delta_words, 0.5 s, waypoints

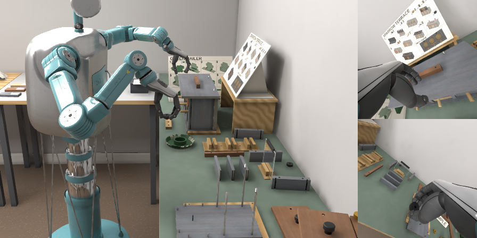R -36 486 1297, 1 100 0, 99 -1 -11, 19, tips 15 29 124, 23 63 125, 5 63 125. L 20 503 2008, 6 100 -2, -91 5 -41, 41, tips 15 -19 124, 24 -74 125, 6 -74 125. Base. Camera 788, 1 36 93, 100 -2 0

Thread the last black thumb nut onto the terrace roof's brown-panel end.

R right 0 tipaway 0 close 15t500526491i499487496m500488495 L right 1 tipaway 0 close 1t500501500i500501500m500500500 B518487473
